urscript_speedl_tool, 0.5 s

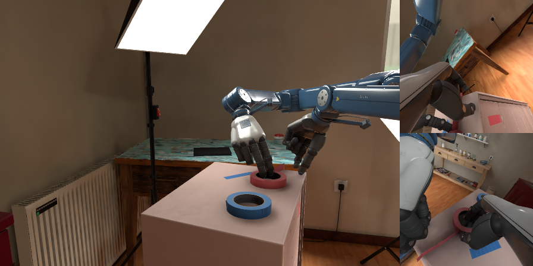R 213 300 918, 30 95 -10, -11 -7 -99, 14, tips 21 49 175, 33 85 177, 8 85 177, -14 61 80, -31 59 72. L 342 303 968, -31 95 2, -7 0 -100, 25, tips 21 -34 176, 22 -99 179, 9 -62 105, -14 -57 94, -30 -55 85. Camera 1177, 0 19 98, 100 1 0

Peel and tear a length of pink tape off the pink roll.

speedl(in_tool([0.000, 0.000, 0.000, 0.00, 0.00, 0.00]), a=5) # right
rq_move(254) # right
set_thumb([0.000, 0.000, 0.000]) # right
set_index([0.000, 0.000, 0.000]) # right
set_middle([0.000, 0.000, 0.000]) # right
set_ring([0.000, 0.000, 0.000]) # right
set_little([0.000, 0.000, 0.000]) # right
speedl(in_tool([-0.019, -0.030, 0.007, -0.17, 0.00, -0.54]), a=5) # left
rq_move(208) # left
set_thumb([0.000, 0.000, 0.000]) # left
set_index([0.000, 0.000, 0.000]) # left
set_middle([0.000, 0.000, 0.000]) # left
set_ring([0.000, 0.000, 0.000]) # left
set_little([0.000, 0.000, 0.000]) # left
